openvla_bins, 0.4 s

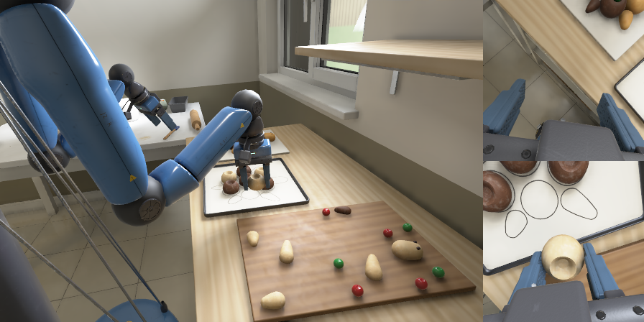R 42 62 744, 13 87 47, 99 -11 -7, 50. L -293 -141 1008, 40 58 71, 74 25 -62, 94. Base. Camera 459, -6 -90 -43

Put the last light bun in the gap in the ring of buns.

115 116 172 119 103 124 134 128 128 128 128 128 128 255 128 128 128
